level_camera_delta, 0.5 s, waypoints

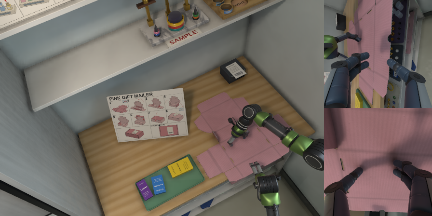R 221 1391 674, 0 100 0, 82 0 58, 68, tips 0 -43 146, 12 42 146, -12 42 147. L 278 1362 487, -6 62 78, 22 77 -59, 40, tips 0 29 145, 12 -27 146, -12 -27 146. Base. Camera 1411, -12 83 55, 99 14 0

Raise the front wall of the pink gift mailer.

R501510499499499501502t500499501i500500500m500500500 L507539530500477507501t500500501i500500501m500500501 B500500500
